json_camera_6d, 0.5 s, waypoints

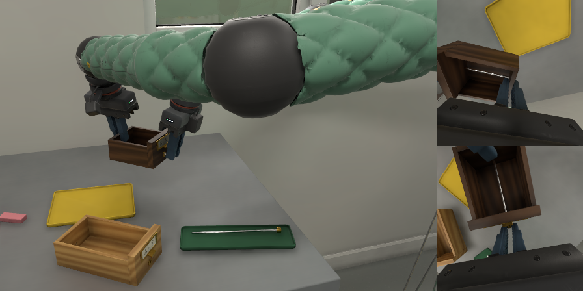R -107 17 943, -25 84 48, 39 -37 85, 11. L -237 -23 981, 9 79 61, -92 -16 35, 8. Camera 517, 1 -92 -40
{"right": {"position": [-0.107, 0.017, 0.943], "rotation": [-0.888, -0.396, 0.233, 0.386, -0.366, 0.847], "gripper": 0.011}, "left": {"position": [-0.237, -0.023, 0.981], "rotation": [-0.371, 0.593, -0.715, -0.924, -0.162, 0.345], "gripper": 0.008}}

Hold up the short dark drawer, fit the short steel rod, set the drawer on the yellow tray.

{"right": {"position": [-0.112, 0.017, 0.945], "rotation": [-0.825, -0.547, 0.138, 0.384, -0.365, 0.848], "gripper": 0.000}, "left": {"position": [-0.237, -0.024, 0.981], "rotation": [-0.371, 0.592, -0.715, -0.924, -0.159, 0.347], "gripper": 0.000}}
